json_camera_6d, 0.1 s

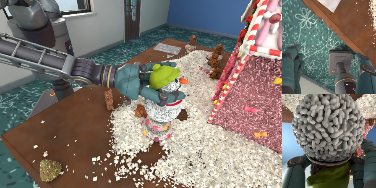R 136 -19 525, 98 17 11, 2 -61 79, 35, tips 0 -37 231, 37 124 232, 0 27 231, -37 143 224. L -82 -750 1286, -6 78 63, 17 63 -76, 202, tips 0 120 232, 37 -117 234, 0 -117 234, -37 -117 234. Camera 1307, 6 -78 -62
{"right": {"position": [0.136, -0.019, 0.525], "rotation": [-0.202, 0.775, 0.598, 0.020, -0.607, 0.794], "gripper": 0.035, "thumb": [0.000, -0.037, 0.231], "index": [0.037, 0.124, 0.232], "middle": [0.000, 0.027, 0.231], "ring": [-0.037, 0.143, 0.224]}, "left": {"position": [-0.082, -0.750, 1.286], "rotation": [0.983, -0.061, 0.174, 0.174, 0.625, -0.761], "gripper": 0.202, "thumb": [0.000, 0.120, 0.232], "index": [0.037, -0.117, 0.234], "middle": [0.000, -0.117, 0.234], "ring": [-0.037, -0.117, 0.234]}}

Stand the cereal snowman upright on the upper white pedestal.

{"right": {"position": [0.135, -0.017, 0.526], "rotation": [-0.212, 0.774, 0.597, 0.020, -0.608, 0.794], "gripper": 0.021, "thumb": [0.000, -0.032, 0.230], "index": [0.037, 0.124, 0.233], "middle": [0.000, 0.022, 0.230], "ring": [-0.037, 0.143, 0.224]}, "left": {"position": [-0.082, -0.750, 1.286], "rotation": [0.983, -0.062, 0.173, 0.173, 0.625, -0.761], "gripper": 0.202, "thumb": [0.000, 0.120, 0.232], "index": [0.037, -0.117, 0.234], "middle": [0.000, -0.117, 0.234], "ring": [-0.037, -0.117, 0.234]}}
